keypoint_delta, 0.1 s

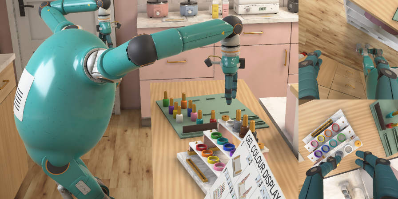R 246 517 1413, 1 100 4, 25 -4 97, 34, tips 0 -26 146, 12 26 147, -12 25 146. L -229 532 2169, 0 100 0, 42 0 -91, 126, tips 0 75 145, 12 -74 147, -12 -74 147. Base. Camera 750, -1 34 94, 100 4 0

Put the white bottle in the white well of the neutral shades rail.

R472516561498501506500501496t500500500m500500500 L500500500 B500500500
